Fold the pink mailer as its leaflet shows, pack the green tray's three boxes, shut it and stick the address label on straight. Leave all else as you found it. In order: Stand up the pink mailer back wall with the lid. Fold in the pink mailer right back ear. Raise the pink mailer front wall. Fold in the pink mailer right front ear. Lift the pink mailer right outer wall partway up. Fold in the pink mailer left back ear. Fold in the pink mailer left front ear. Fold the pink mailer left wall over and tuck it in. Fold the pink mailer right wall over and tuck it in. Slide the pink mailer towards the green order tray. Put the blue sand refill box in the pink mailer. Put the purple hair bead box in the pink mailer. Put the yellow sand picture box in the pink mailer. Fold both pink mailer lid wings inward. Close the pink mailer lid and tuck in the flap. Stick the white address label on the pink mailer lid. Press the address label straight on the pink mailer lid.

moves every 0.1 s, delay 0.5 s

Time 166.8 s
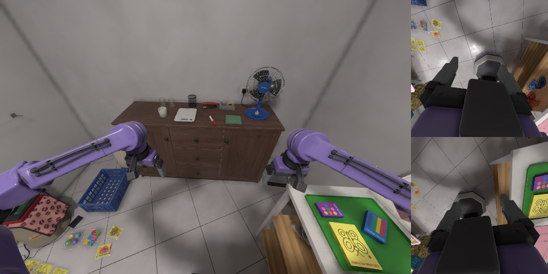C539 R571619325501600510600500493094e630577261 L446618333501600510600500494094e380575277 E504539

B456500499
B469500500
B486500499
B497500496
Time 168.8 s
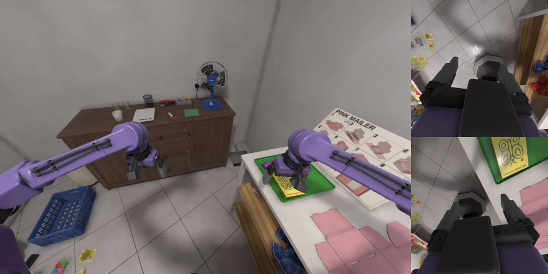C539 R572619325500600510600500493094e630577260 L447618334501599510600500493094e380575278 E504539

B500500410
B500500410
B500500412
B500500414
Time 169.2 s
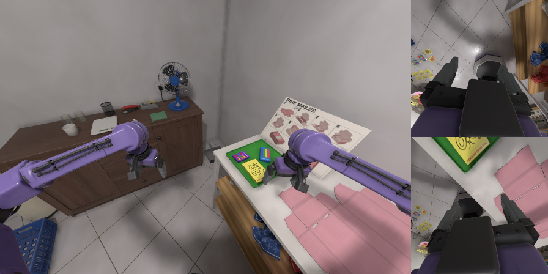C539 R572619324500600510600500493094e630577260 L447618334501599510600500493094e380575278 E504539

B500500416
B500500419
B500500424
B500500429
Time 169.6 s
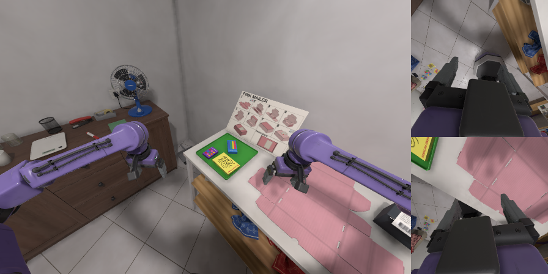C539 R572619324500600510600500493094e630577260 L447618333501599510600500493094e380575278 E504539

B500500434
R499500500 L499500500 B500500439
B500500445
B500500452
